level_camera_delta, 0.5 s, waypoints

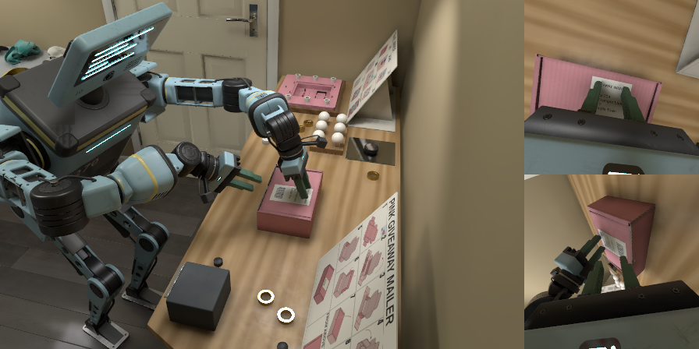R -24 706 915, 83 52 22, -55 82 14, 30. L 123 750 941, 33 94 -8, -25 0 -97, 36. Base. Camera 844, 0 59 80, 100 0 0

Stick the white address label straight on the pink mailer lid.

R473474454500500500517 L467513510500500500500 B500500500
